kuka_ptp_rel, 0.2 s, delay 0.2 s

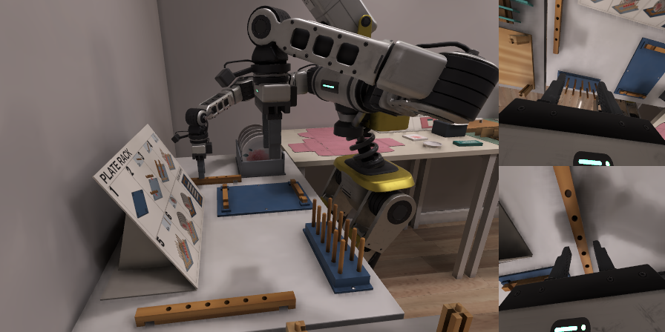R joints 83 32 -98 79 -93 77 52, 515 -172 46, 0 0 -100, -8 -100 0, 42. L joints 110 70 -87 109 -76 108 37, 380 330 282, -1 0 -100, -8 -100 0, 59. Torso joints 401. Base. Camera 518 854 447, -16 -92 -35, -98 19 -3

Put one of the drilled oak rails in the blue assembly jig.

R: PTP_REL {A1 -0.70, A2 -0.16, A3 -0.19, A4 -0.37, A5 -0.41, A6 -0.67, A7 -0.06}
